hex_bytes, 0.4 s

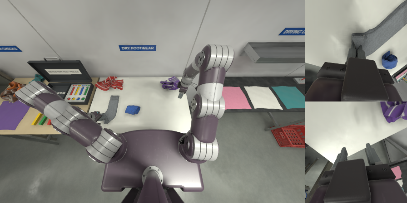R 227 675 461, 0 100 1, 35 -1 94, 60. L -409 807 301, 24 92 31, 70 -38 60, 9. Base. Head 0 60. Camera 1688, 0 87 50, 100 0 0

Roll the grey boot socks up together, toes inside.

8008008008008008005C481080E7A499F8447A8F4D800800800800800
